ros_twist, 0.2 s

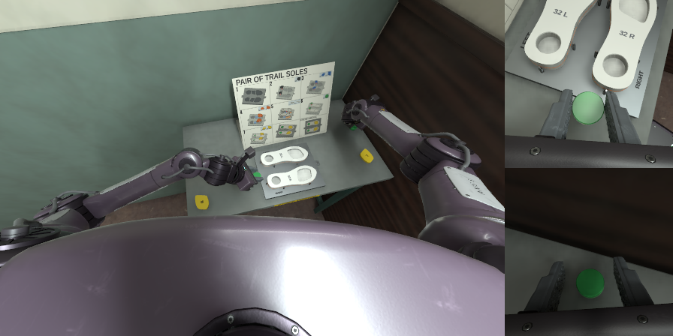R 706 -485 912, 45 -59 -67, -79 -61 0, 51. L 384 -6 955, 32 -54 -78, -86 -51 0, 34. Base. Camera 119 1 1533, 45 2 -89, 4 -100 0

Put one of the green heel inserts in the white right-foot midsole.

right_twist: {linear: {x: 0.000, y: 0.000, z: 0.000}, angular: {x: 0.00, y: 0.00, z: 0.00}}
right_gripper: {position: 0.051}
left_twist: {linear: {x: 0.000, y: -0.200, z: -0.014}, angular: {x: -0.01, y: 0.00, z: -0.41}}
left_gripper: {position: 0.030}
cmd_vel: {linear: {x: 0.000, y: 0.000}, angular: {z: 0.00}}
